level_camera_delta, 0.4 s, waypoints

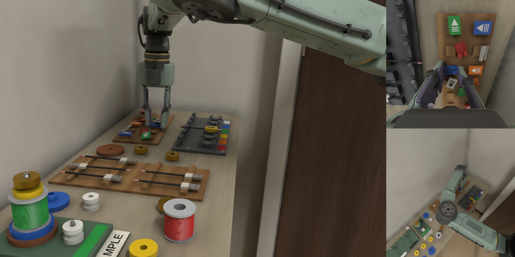R -86 244 827, 0 100 0, -100 0 10, 29. Base. Camera 276, 1 30 95, 100 -4 0

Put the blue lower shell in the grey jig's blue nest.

R510470505500500500494 B500500500
